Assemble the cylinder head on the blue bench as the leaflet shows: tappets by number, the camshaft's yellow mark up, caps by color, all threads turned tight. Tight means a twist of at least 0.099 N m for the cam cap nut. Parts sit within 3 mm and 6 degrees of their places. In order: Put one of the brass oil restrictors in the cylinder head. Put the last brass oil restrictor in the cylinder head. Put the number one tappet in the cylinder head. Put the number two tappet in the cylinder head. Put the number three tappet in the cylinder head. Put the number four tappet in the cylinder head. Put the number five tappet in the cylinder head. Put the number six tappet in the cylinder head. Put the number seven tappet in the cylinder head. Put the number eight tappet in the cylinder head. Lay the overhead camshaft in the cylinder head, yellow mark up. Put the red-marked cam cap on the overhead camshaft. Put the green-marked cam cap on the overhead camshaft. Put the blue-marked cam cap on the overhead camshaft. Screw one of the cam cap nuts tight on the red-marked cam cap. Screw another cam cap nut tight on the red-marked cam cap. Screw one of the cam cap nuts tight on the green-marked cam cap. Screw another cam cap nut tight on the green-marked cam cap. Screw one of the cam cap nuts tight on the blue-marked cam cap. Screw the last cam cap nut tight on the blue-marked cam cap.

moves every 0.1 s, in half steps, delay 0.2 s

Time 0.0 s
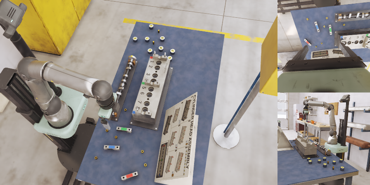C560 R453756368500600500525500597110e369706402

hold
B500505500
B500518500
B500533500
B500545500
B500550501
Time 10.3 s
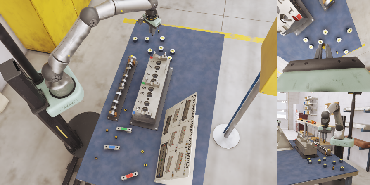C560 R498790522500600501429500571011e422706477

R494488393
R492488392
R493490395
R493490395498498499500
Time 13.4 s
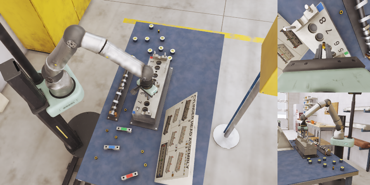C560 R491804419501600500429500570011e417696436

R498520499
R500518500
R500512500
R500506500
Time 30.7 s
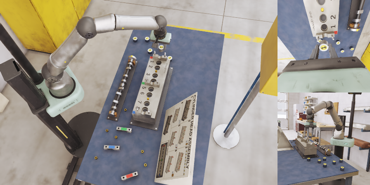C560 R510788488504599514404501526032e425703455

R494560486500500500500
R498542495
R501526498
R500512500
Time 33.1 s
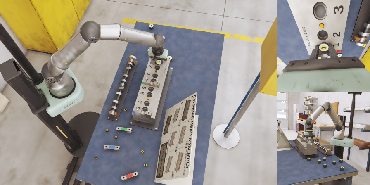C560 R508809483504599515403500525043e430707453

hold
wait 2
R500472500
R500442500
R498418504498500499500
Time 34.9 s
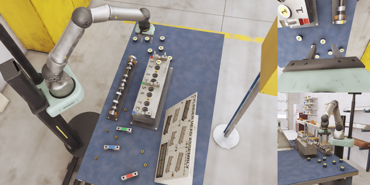C560 R487801522501600505403500525052e419702473

R456542579497500501500
R456544579496500500500
R456544579496500500500
R457544575497500501500
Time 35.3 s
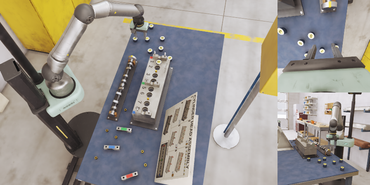C560 R478810537501600503403500525052e418706482

R462544566497500501500
R472544549
R482542533
R492530516500500500500
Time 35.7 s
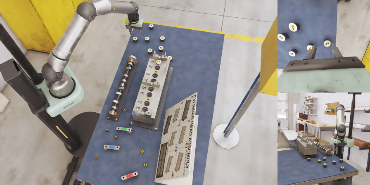C560 R468821554500600500403500525052e417715496

R497522505
hold
hold
R500500500
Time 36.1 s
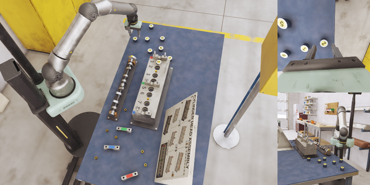C560 R467826556500600499403500525052e418718498

hold
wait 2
R500520500
R500540500
R500540500
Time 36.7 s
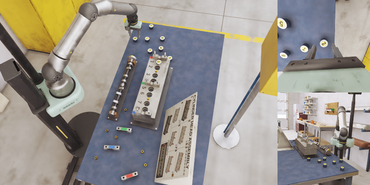C560 R467827556500600500403501525052e418718498

R498526499
hold
R500502500
R500500500500500500460
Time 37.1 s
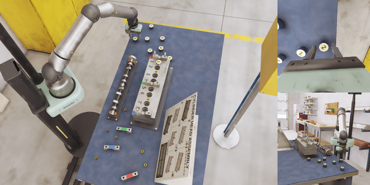C560 R467834556500600500403500525052e420722500

R500500500500500500460
R500500500500500500466
hold
hold
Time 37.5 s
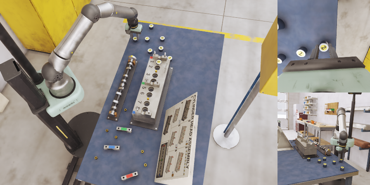C560 R467834556500600500403501525032e420722500

hold
R500472500
R501442498
R505418489
R510408480
R516406468
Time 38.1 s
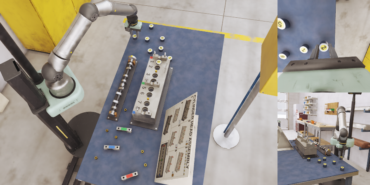C560 R467826555501600500403501525032e418719499

R522412455
R528424442
R533432432
R535444423
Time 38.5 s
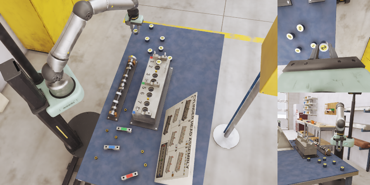C560 R472804545501600500403501525032e414706487

R537454418
R541462415
R542470412
R542476412
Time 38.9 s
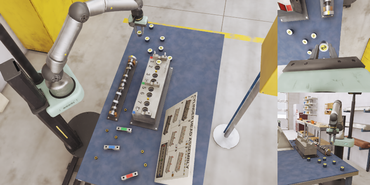C560 R481793527500600500403500525032e414700477

R543478410
R542480409
R542480409
R543482410
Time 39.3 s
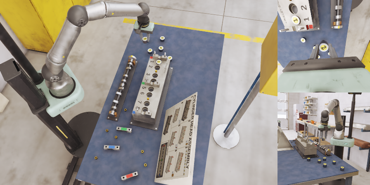C560 R490788507500600500403500525032e415697467

R544488408
R542502409
R542516413
R536538426
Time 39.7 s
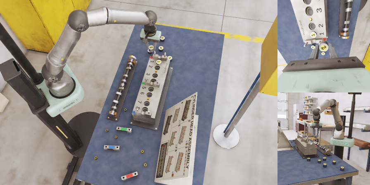C560 R499786487500600500403500525032e418698459

R527556444
R516560468
R507554486
R500538496498500499500
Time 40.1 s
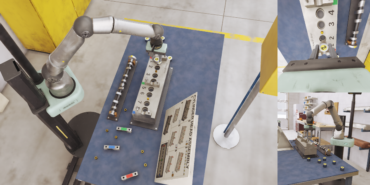C560 R505795475500600500403500525032e423701455

R500522500
R499510502
R500504500
hold
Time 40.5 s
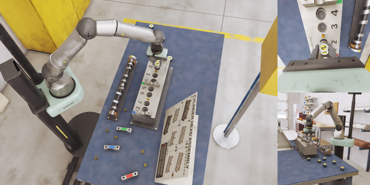C560 R506802474500600499403501525032e426704456

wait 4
R500508500
R501516498
R499518497
R498514499
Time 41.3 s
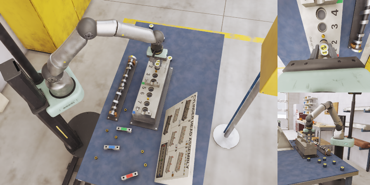C560 R506803474501600499403501525032e426704456

R500514500
R502518501
R500518500
R500512500
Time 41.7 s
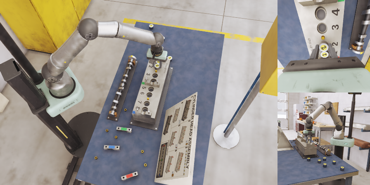C560 R506807473500600499403501525032e428706456

hold
hold
R500502500500500500511
hold
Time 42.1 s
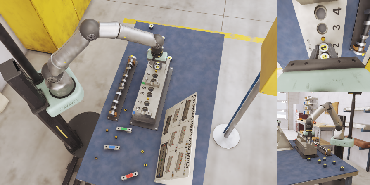C560 R506809474500600499403501525032e429707456

hold
hold
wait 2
R500472500500496500500
R503442504500490500500
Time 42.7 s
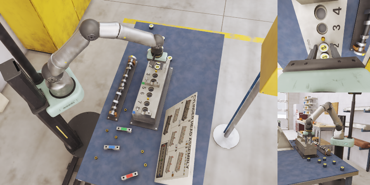C560 R506810474500600499403501525043e429707456

R509422518500480500500
R519420534500472500500
R532438558500468500500
R544462574499466502508
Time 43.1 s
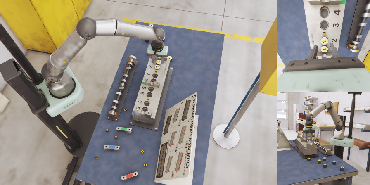C560 R508794477501600499401501511043e426704456

R550492584499468502500
R550514586502472501500
R546538580502474501500
R542558569500474500500
